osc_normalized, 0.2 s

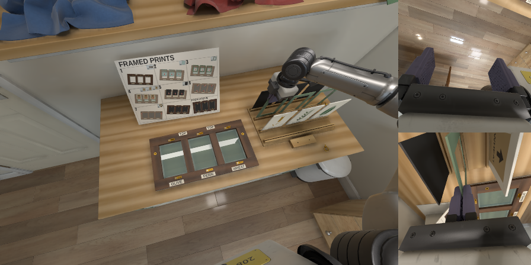R 474 -439 998, 0 0 -100, -99 11 0, 1. L 220 380 1282, 0 0 -100, 0 -100 0, 94. Base. Head -20 66. Camera 216 -20 1519, 38 -14 -91, -34 -94 0

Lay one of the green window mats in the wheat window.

[0.023, 0.167, 0.083, 0.000, 0.000, 0.000, 1.00, 0.000, 0.000, 0.000, 0.000, 0.000, 0.000, -1.00, 0.000, 0.000, 0.000, 0.000, 0.000]
